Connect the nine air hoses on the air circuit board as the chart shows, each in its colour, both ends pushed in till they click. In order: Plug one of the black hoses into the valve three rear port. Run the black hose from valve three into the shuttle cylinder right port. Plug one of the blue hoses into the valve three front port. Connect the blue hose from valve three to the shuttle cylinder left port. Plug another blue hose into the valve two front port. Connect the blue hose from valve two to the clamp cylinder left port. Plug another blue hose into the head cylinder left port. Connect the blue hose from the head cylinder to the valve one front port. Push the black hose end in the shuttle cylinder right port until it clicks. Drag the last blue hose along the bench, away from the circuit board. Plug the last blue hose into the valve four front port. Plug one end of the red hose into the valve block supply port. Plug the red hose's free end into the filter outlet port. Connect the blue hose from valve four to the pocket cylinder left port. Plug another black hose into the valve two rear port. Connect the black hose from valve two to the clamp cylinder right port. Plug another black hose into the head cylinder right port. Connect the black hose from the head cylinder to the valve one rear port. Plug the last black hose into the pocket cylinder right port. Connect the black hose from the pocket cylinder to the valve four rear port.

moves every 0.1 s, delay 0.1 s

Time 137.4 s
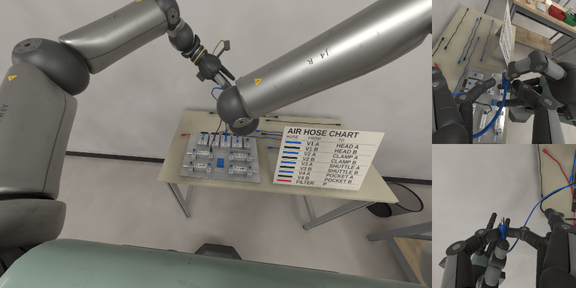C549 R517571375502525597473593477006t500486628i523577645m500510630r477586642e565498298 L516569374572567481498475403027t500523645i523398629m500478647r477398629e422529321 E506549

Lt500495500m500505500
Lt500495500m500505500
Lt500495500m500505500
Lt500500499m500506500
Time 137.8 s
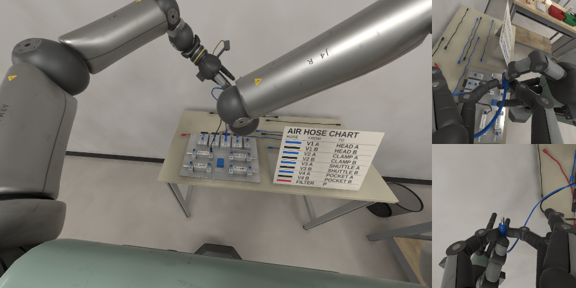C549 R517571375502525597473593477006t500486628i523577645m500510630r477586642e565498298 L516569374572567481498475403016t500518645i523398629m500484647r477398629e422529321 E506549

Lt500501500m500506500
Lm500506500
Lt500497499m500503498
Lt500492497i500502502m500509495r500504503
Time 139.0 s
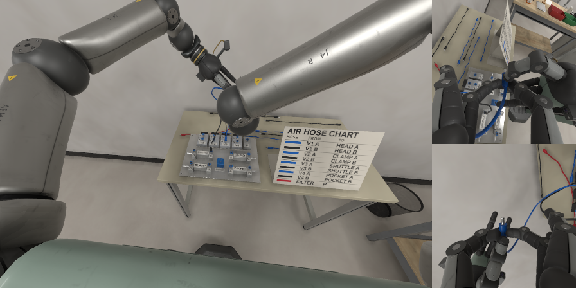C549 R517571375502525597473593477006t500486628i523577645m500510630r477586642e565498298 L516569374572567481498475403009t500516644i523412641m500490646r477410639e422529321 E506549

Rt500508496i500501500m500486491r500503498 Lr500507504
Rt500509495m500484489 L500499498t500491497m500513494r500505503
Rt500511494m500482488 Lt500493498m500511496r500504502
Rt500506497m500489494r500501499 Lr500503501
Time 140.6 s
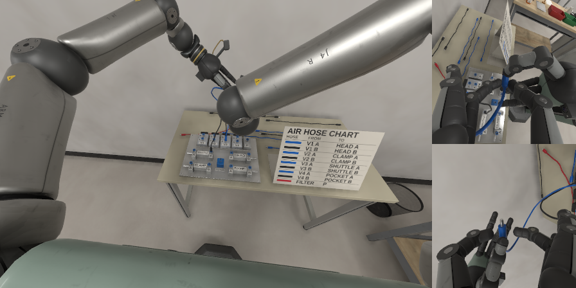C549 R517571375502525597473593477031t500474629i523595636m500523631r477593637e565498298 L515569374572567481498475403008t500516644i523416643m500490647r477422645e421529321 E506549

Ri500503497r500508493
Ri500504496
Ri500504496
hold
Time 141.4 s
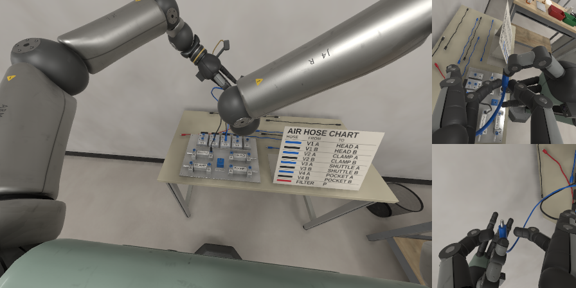C549 R518571375502525597473593477030t500475629i523598633m500523631r477602629e566498298 L515569374572567481498475403008t500516644i523416643m500490647r477422645e421529321 E506549

R524502493i500506494
R535499492 L501499497501501501500
R545494491 L501499497503504502500
R548488491498501502500i500504496e567503477 L501498496505509504500
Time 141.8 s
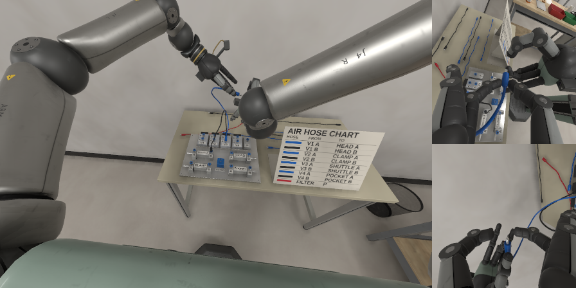C549 R530571373502525597473593477030t500475629i523599632m500523631r477602629e576498296 L515569374571567481497476403008t500516644i523416643m500490647r477422645e422528321 E506549

R545483491495503504500e568505471 L500498494509515507500
R534483491491505507500e549501470 L499497493512519509500
R519486490487507511500e527496476 L497497492513521510500m500513494
R507490490483509514500e514494483 L495497492514523511500
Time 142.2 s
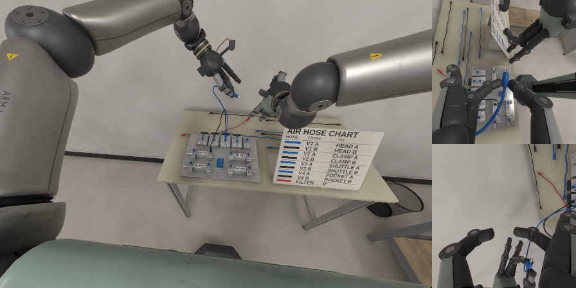C549 R546565370505535594464588469030t500475629i523598633m500523631r477602629e600498285 L514569372559577476476488404008t500516644i523416643m500490647r477422645e431518320 E506549

R500492491480509516500i500504496e510495487 L493497492515524512500t500494498m500511495r500501500
R499494492479508517500 L492498490514524512500t500493497m500512494
R501494492479507518500 L490499487514523512500t500491497i500495497m500515493
R502494491480506519500i500504496 L489500485514524513500t500494498m500511495
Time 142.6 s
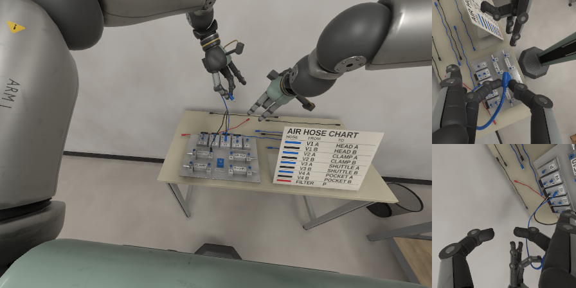C549 R548563367504561579441565452030t500475629i523598633m500523631r477602629e606496278 L511569369535591477444500417008t500516644i523416643m500490646r477423645e447505314 E506549

R501494490481504520500 L487500484514524513500t500493498m500512495
R501495490481502520500 L485501485514523513500t500494498m500511495
R501495490482500522500i500504496 L481502487515523512500t500493498m500512495
R500496490483499523500 L478503491516523510500
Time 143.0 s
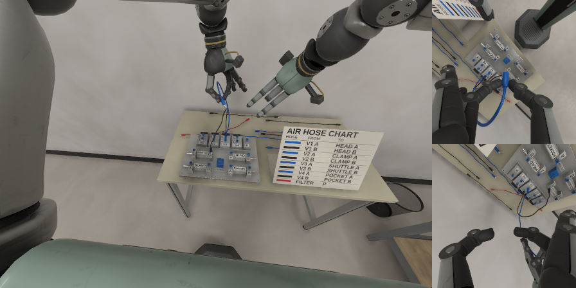C549 R548561363486580558424529442030t500475629i523598633m500523631r477602629e614500274 L504570364511599489418502442008t500516645i523412640m500490646r477423645e451494305 E506549

R501496490485498523500e522522492 L474504496517523508500m500511495e479488490
R501496490487497524500i500504496e523525490 L472504500517523507500e470494494
R501497489489496525500e525530489 L470505502517524506500e466494493
R501497489492495525500e524533488 L471505504517524504500e460498495
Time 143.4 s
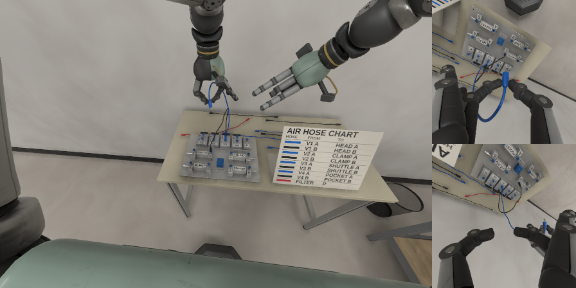C549 R549560358455580539423488437030t500475629i523598634m500523631r477602629e625510270 L493571364499599512403502475008t500516645i523411640m500490646r477423645e441487300 E506549

R501497489494494524500 L473506505516525502500e455504497
R501497491496495520500i500504496 L474507507515526500500e450512500
R499498494498497514500 L474509509514526499500t500492497m500513494e449517500
R498499496499498508500 L474510510512526498500t500490496m500516493e447525501
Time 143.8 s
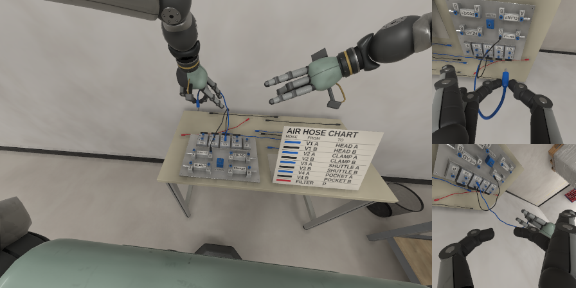C549 R549558355429565529436460434030t500475629i523597634m500523631r477602629e634523265 L482575367506594534401501513008t500516645i523411640m500490646r477423645e421489297 E506549

L474511508509527498500t500488495m500518491e448529499
Ri500504497 L475512505506528498500t500487494m500521489e451533498
L475512502504528499500t500485494m500523488e458532496
L477515500502527500500t500485493m500524487e466530497
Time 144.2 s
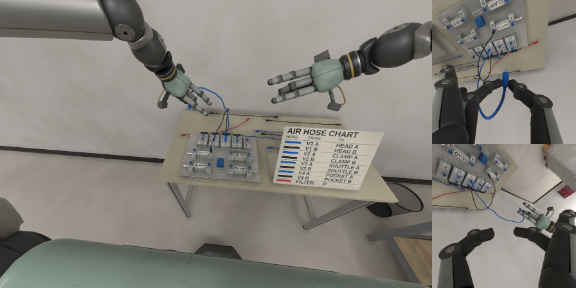C549 R550558354426561528439457433030t500475629i523598634m500523631r477602629e636526263 L473579371524589539415501552007t500515644i523411640m500490646r477423645e399500296 E506549

Ri500504496 L481522499501523500500e475530501
L487532499500517500500e484528506
Ri500504497 L492545500500510500500e490530511
L497552500500504500500t500487495m500521489e495532514
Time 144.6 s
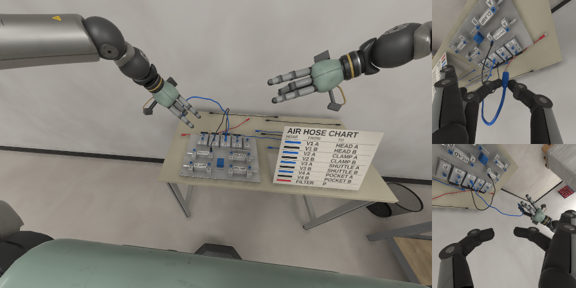C549 R550558354426561528439457433030t500475629i523599632m500523631r477602629e636526263 L466591371535588531434500575007t500515644i523411640m500490646r477423645e387513296 E506549

L500556500t500492497m500514494r500501500
L502558500t500494498m500512495
L503557501t500492497m500514494r500499500
L503557501t500490496m500517492r500499500
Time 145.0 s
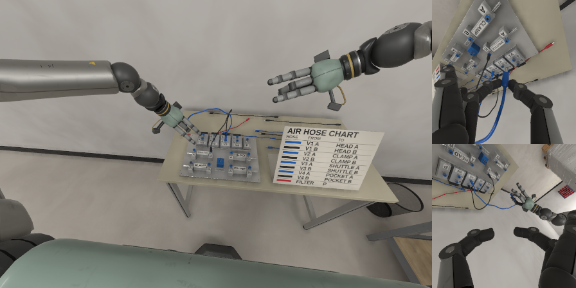C549 R550558354426561528439457433030t500475629i523603629m500523631r477602629e636526263 L466616371536588530436500577008t500516644i523411640m500490646r477424645e386526301 E506549

L503554502t500488495m500519490e508533516
L504545503t500486494m500522489
L504537503t500485493m500524487
L504527503
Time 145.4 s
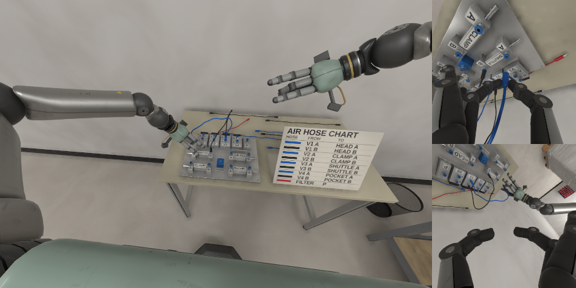C549 R550559354426562528439457433030t500475629i523603629m500523631r477602629e636526263 L468638373536588530436501577007t500515644i523411640m500491646r477422645e388539307 E506549

L504517502t500487494m500521489
L502508501t500488495m500518491
Lt500494498i500501500m500511495r500501500
Lm500510496
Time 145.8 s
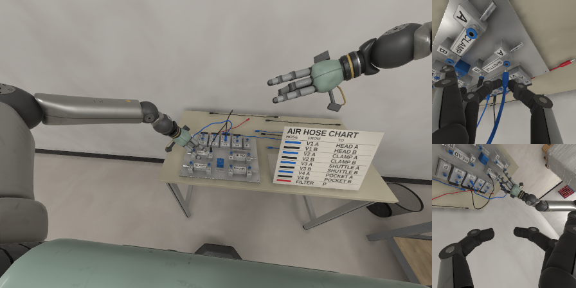C549 R550559354426561528439457433030t500475629i523603629m500523631r477602629e636526263 L469645374536588530436501577007t500515644i523411640m500491646r477422645e391544310 E506549

hold
Li500503502r500499500
Li500505503
hold
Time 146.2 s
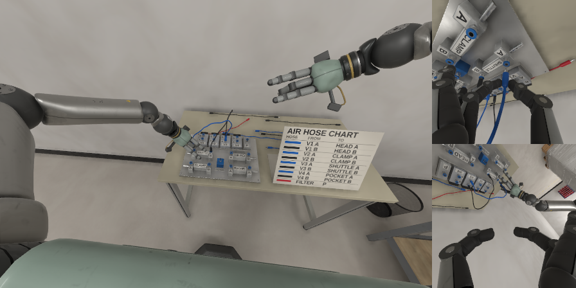C549 R550559354426561528439457433030t500475629i523603629m500523631r477602629e636526263 L469645374536588530436500577008t500516644i523413641m500490646r477423645e391544310 E506549

R498499498 L499499500i500502501
hold
Li500501500
R499499499
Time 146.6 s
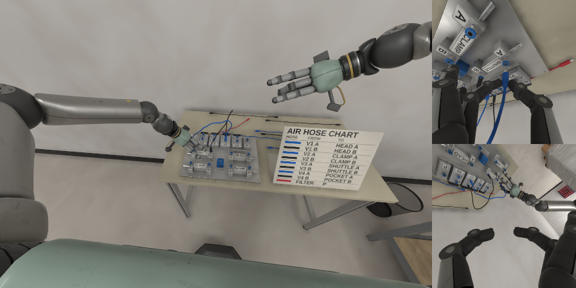C549 R549558354426562528439457433030t500475629i523603629m500523631r477602629e636526263 L469645374536588530436500577008t500516644i523418643m500490646r477422645e391544310 E506549

hold
Li500503501
L500501498
L500503498i500504501
L500505499
L500506499
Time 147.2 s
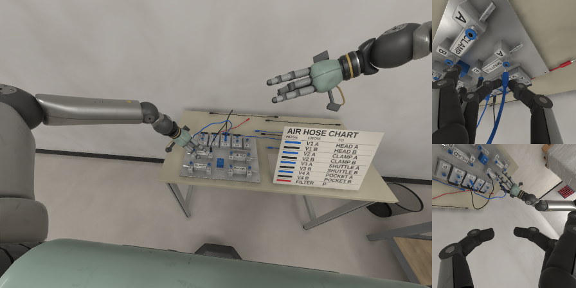C549 R549558354426561528439457433030t500475629i523603629m500523631r477602629e636526263 L469646374536588530436500577008t500516644i523421645m500490646r477422645e391544310 E506549

L500507498
L500506498
L500504499
L500503499
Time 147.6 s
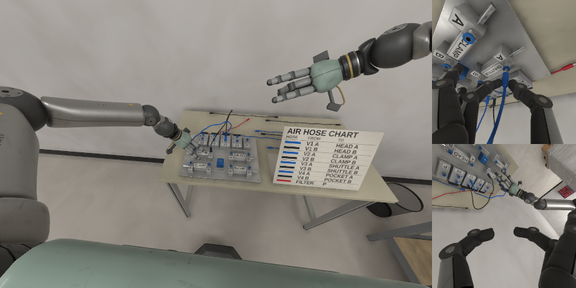C549 R549558354426562528439457433030t500475629i523603629m500523631r477602629e636526263 L470649374536588530436501577008t500516644i523423645m500490646r477422645e392546311 E506549

hold
Lt500493497m500512494
Lt500491496m500515493
Lt500489496m500517492
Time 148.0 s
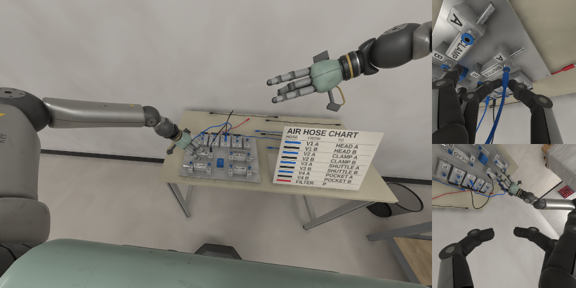C549 R549558354426561528439457433030t500475629i523603629m500523631r477602629e636526263 L470650374537588530436500577008t500516644i523423645m500490646r477422645e392546311 E506549

L499500499t500486494i500499500m500521489r500499499
Lt500479490i500498500m500531481
L498500500t500476487i500499500m500536476
L498501500t500477489m500534479r500501500
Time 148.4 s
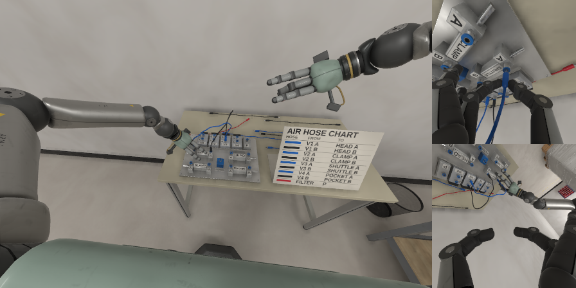C549 R549558354426561528439457433030t500475629i523603629m500523631r477602629e636526263 L470650374537588530436500577007t500515644i523422645m500491646r477422645e392546311 E506549

L498503500500500501500t500484493i500503501m500526486r500502501
L498506500t500485494m500525487e502509502
L498508500t500483492i500501501m500528484e501513501
L498509500500500500500t500480490m500532480
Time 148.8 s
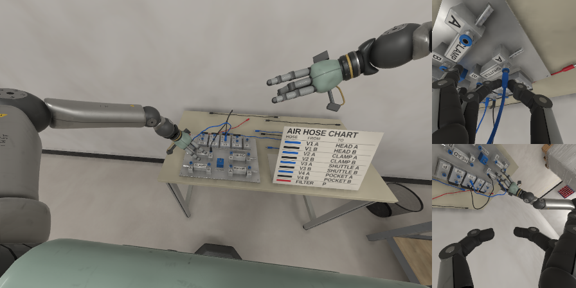C549 R549559354426561528439457433030t500475629i523603629m500523631r477602629e636526263 L469651375536588530436500577006t500514644i523423645m500490646r477423645e392548312 E506549

L498510499t500477489i500499500m500535478r500499500
L498510499t500476488m500536477
hold
L498504499
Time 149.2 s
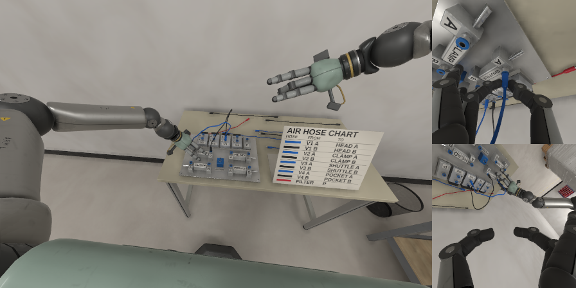C549 R549558354426561528439457433030t500475629i523603629m500523631r477602629e636526264 L469652375536588530436500577006t500514644i523423646m500491645r477422645e392550312 E506549

L498502499
L498500499
L498499499
L499498499
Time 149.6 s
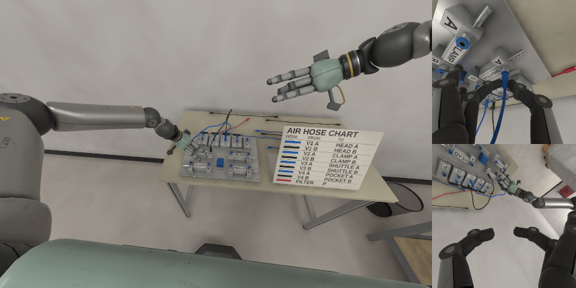C549 R549558354426561528439457433030t500475629i523603629m500523631r477602629e636526263 L469652375536588530436500577006t500514644i523422645m500491645r477422645e391549311 E506549

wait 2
Lt500486494m500521489
Lt500499499m500502499
Lt500501500m500499500
L499499499
Lt500501500
Lm500500499
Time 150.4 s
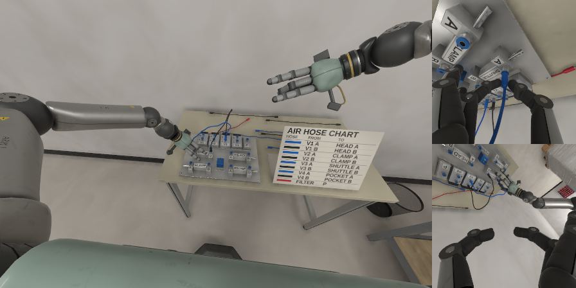C549 R549558354426561528439457433030t500475629i523603629m500523631r477602629e636526263 L469651375536588530436500577011t500517644i523422645m500488646r477422645e392549311 E506549

Lt500505500m500497500
Lt500507500i500488493m500492500r500488494
Li500486492m500491500r500484491
Lt500503500i500486492m500494500r500485491
L499498498t500500501i500487491r500488492
L497497496i500489492m500500501r500489492
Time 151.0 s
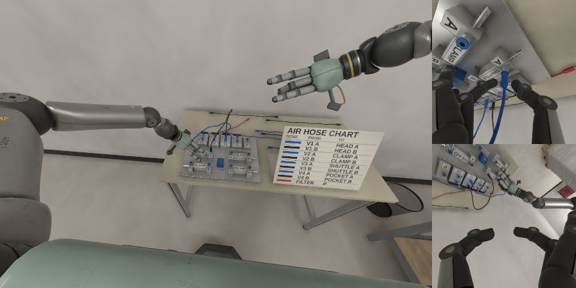C549 R549558354426561528439457433030t500475629i523603629m500523631r477602629e636526263 L469651375536588530436500577025t500523644i523410639m500480646r477409638e392549311 E506549

L493495494i500491493r500492493
L489492491i500494495
L486487488r500497497
L485480487
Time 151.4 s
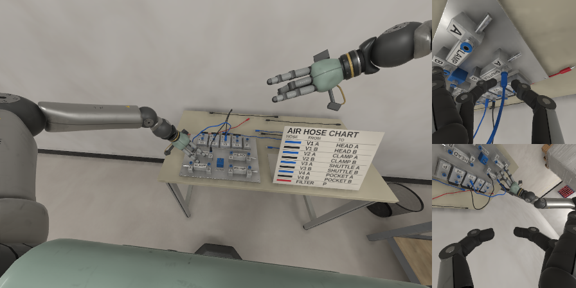C549 R549558354426561527439457433030t500475629i523603629m500523631r477602629e636526263 L466650372536588530436500577024t500522645i523399631m500480647r477401632e388548309 E506549

L486471487i500499499r500496496
L488462489e487482486
L492453492r500496496e488479486
L496445495r500496496e492477488
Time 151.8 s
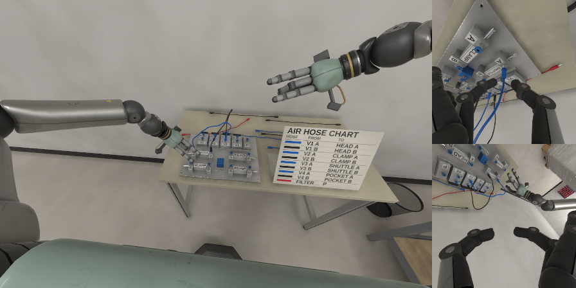C549 R549558354426561527439457433030t500475629i523603629m500523631r477602629e636526263 L461638368536588530436500577024t500522645i523398629m500480647r477401633e381543301 E506549

L499440498r500496496e496474490
L501437499e499474492
L501438499e501475493
L501441499e502476494
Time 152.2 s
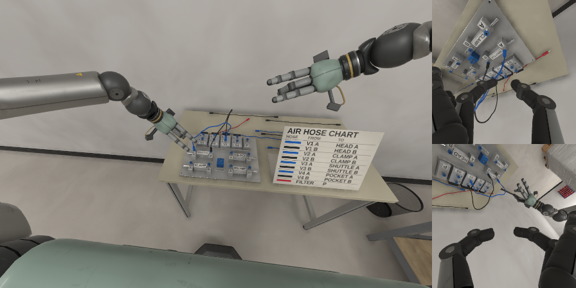C549 R549558354426561527439457433030t500475629i523603629m500523631r477602629e636526263 L459613367536588531436499577024t500522645i523398629m500480647r477402633e378533296 E506549

L501448499r500496496e504479496
L500463499e504485498
L500477499e503490499
L500491500500500499500r500494494
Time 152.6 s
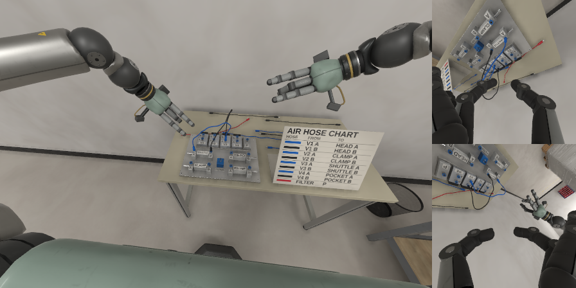C549 R549558354426561528439457433030t500475629i523603629m500523631r477602629e636526263 L459592367536588530436499577024t500522645i523398629m500480647r477402633e378524293 E506549

L500497500
hold
Lr500496496
B501500500
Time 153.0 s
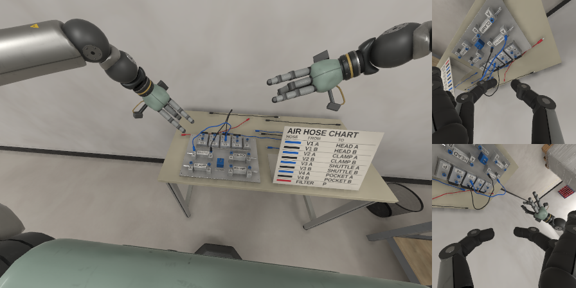C549 R549558354426562527439457433030t500475629i523603629m500523631r477602629e636526263 L460590367536588530436500577024t500522645i523398629m500480647r477401632e379523293 E506549

B507500500
B515500500
B524500500
Lr500496496 B531500500
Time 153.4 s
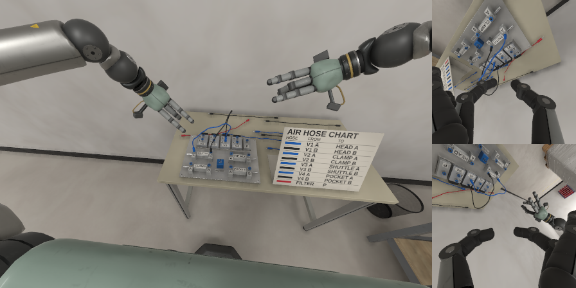C549 R549558355426561528439457433030t500475629i523603629m500523631r477602629e636526265 L460589368536588531436500577024t500522645i523398629m500480647r477402633e379524295 E506549

B538500500
B544500500
B547501501
Lr500496496 B551501501
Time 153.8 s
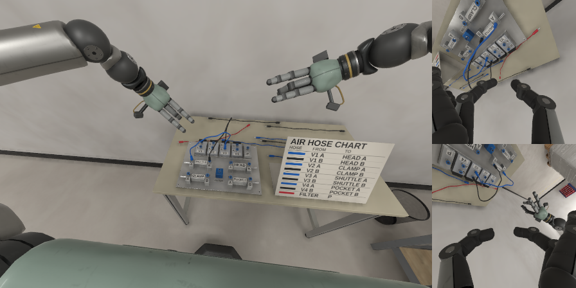C549 R549559355426562527439457433030t500475629i523603629m500523631r477602629e636526264 L460590367536588530436500577024t500522645i523398629m500480647r477402633e379523293 E506549

L499498498500500500500 B553500500
L499500500 B552500500
B553500500
Lr500496496 B550500500
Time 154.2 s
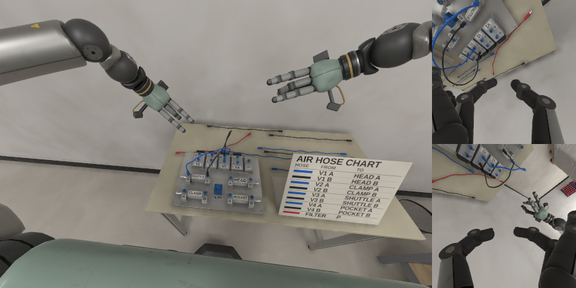C549 R549558354426562528439457433030t500475629i523603629m500523631r477602629e636526263 L460590367536588530436500577024t500522645i523398629m500480647r477402633e379523293 E506549

B545500500
B541501501
B535501501
Lr500496496 B527500500
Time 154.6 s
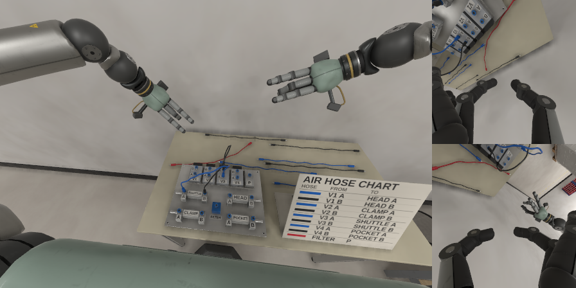C549 R549559354426562527439457433030t500475629i523603629m500523631r477602629e636526264 L459590366536588530436500577024t500522645i523398629m500480647r477402633e378523294 E506549

B519500500
B511500500
hold
Lr500496496
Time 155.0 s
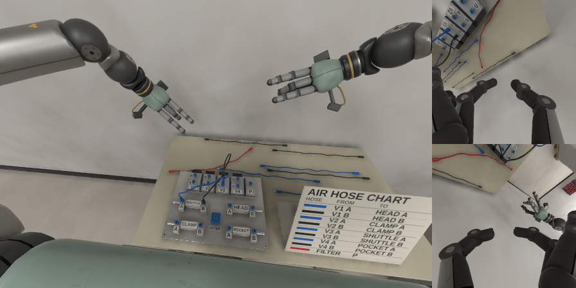C549 R549558353426562527439457433030t500475629i523603629m500523631r477602629e636526262 L459590366536588530436500577024t500522645i523398629m500480647r477403634e378523291 E506549

hold
hold
hold
hold
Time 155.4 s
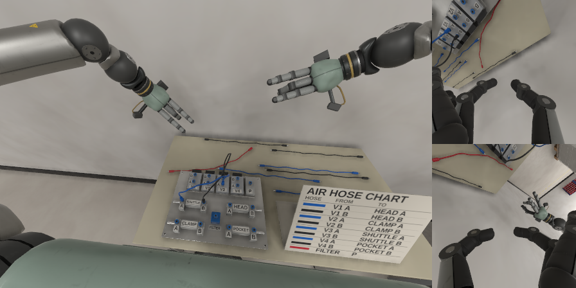C549 R549558354426561528439457433030t500475629i523603629m500523631r477602629e636526264 L459589367536588530436500577024t500522645i523398629m500480647r477403634e379523293 E506549

Lr500496497
hold
hold
Lr500496496
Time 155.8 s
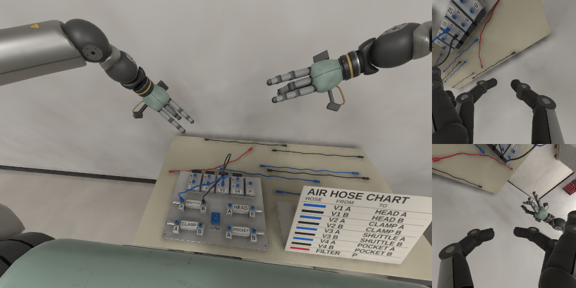C549 R549558354426562527439457433030t500475629i523603629m500523631r477602629e636526263 L459590367536588530436500577024t500522645i523398629m500480647r477402633e378523292 E506549

R500501499499501500500t500503500m500497500 L500499499501501500500t500502500m500498500r500496497
R501505500497503500500t500501499i500499501m500498499 L501498499502504500500t500503500m500497500
R501510500494506500500t500505498i500496503m500491497r500497503 L502495498503509501500
R502517499489511499500t500501500i500499500m500498500r500501500 L503491497506516502500
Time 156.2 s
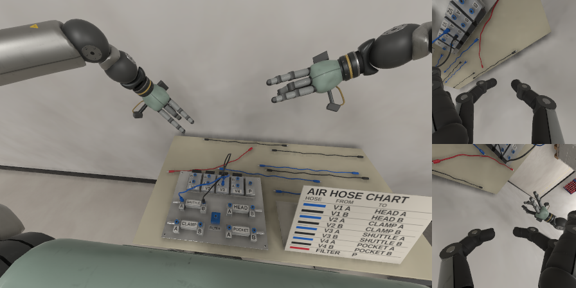C549 R549559354427562528438455435028t500476629i523603629m500522630r477602629e636526263 L460589367537588530438499578026t500523645i523398629m500479647r477399631e378524292 E506549

R504523499485515499500t500501500i500500501m500497500r500500501 L504489497509521502500
R504528499483518499500t500506498i500498502m500492497r500498502 L505488497510524502500
R504530500483520499500t500501500i500502499m500501501r500500499 L505487497511525502500
R505532500482521499500 L505487497511525502500
